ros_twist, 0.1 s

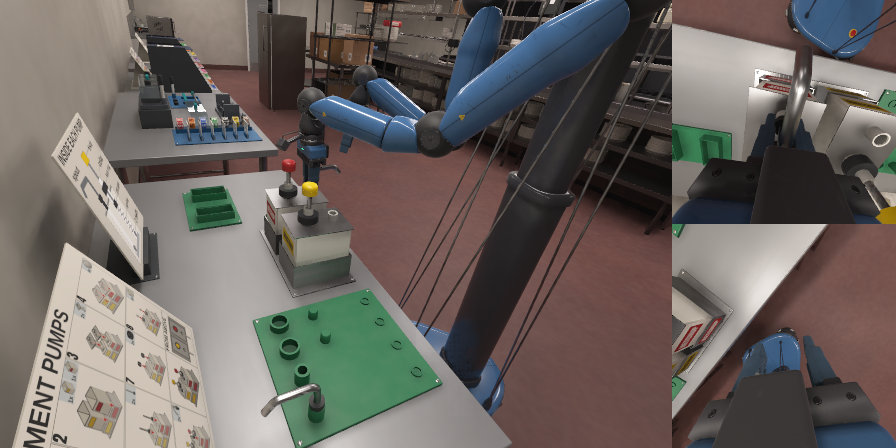R 370 -339 225, 15 -6 -99, -35 -94 1, 54. L 504 -120 182, -4 -2 -100, -31 95 -1, 26. Base. Camera 591 757 589, -17 -84 -52, -99 14 9

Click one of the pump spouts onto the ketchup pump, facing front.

right_twist: {linear: {x: 0.000, y: 0.000, z: 0.000}, angular: {x: 0.00, y: 0.00, z: 0.00}}
right_gripper: {position: 0.054}
left_twist: {linear: {x: 0.000, y: 0.000, z: 0.040}, angular: {x: 0.00, y: 0.00, z: 0.00}}
left_gripper: {position: 0.000}
cmd_vel: {linear: {x: 0.000, y: 0.000}, angular: {z: 0.00}}
